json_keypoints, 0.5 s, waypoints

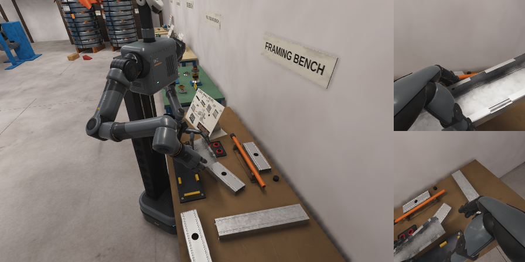R 473 -322 409, -38 68 -63, 85 -1 -53, 96, tips 17 -13 122, 29 106 123, 6 107 125, -18 107 121. L 339 -8 185, 55 -40 -73, -73 -65 -20, 86, tips 17 6 124, 28 -96 125, 6 -97 125, -17 -97 122. Base. Camera 809 -873 984, -41 71 -57, 88 47 -3
{"right": {"points": [518.5, -403.3, 484.0, 423.4, -321.3, 439.4, 521.9, -322.4, 378.1], "thumb": [16.9, -12.7, 121.9], "index": [29.1, 106.0, 123.5], "middle": [5.6, 107.1, 124.6], "ring": [-18.0, 106.9, 121.0]}, "left": {"points": [272.6, 39.3, 272.9, 300.2, -42.5, 174.2, 377.8, 26.0, 195.7], "thumb": [17.1, 5.5, 124.0], "index": [28.1, -96.5, 125.5], "middle": [5.6, -97.0, 125.0], "ring": [-17.1, -97.3, 121.9]}, "base": [0.0, 0.0, 0.000]}

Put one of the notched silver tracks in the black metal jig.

{"right": {"points": [518.3, -402.9, 484.3, 423.1, -321.0, 439.6, 521.6, -322.1, 378.3], "thumb": [16.8, -12.7, 121.9], "index": [29.1, 105.9, 123.5], "middle": [5.6, 107.0, 124.6], "ring": [-18.0, 106.8, 121.1]}, "left": {"points": [239.0, -13.1, 218.4, 236.0, -83.1, 110.9, 305.9, -24.9, 109.5], "thumb": [20.9, -38.3, 123.9], "index": [27.2, -73.1, 127.1], "middle": [4.6, -82.1, 124.0], "ring": [-19.1, -91.4, 123.0]}}
